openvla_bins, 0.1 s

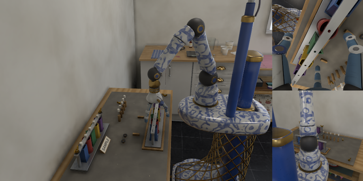R 107 139 1260, 4 91 42, -99 -3 16, 142, tips 0 -79 148, 69 40 147, -69 40 147. Base. Camera 1681, -4 -89 -45

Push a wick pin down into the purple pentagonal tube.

128 128 128 128 128 128 255 128 127 127 128 128 128 128 128 128 128 128 128
